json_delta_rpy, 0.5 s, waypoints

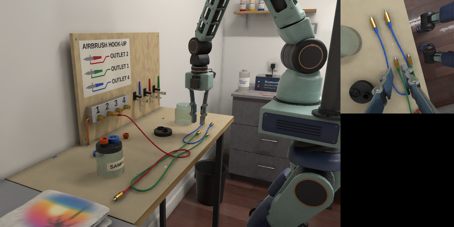R 377 37 72, 0 0 -100, -99 -11 0, 23. Base. Camera -136 971 407, 55 -79 -29, -82 -57 0

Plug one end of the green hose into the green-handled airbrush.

{"arm": {"position": {"x": 0.6, "y": -1.4, "z": -50.6}, "rotation": {"roll": 0.0, "pitch": -0.2, "yaw": -0.5}}}
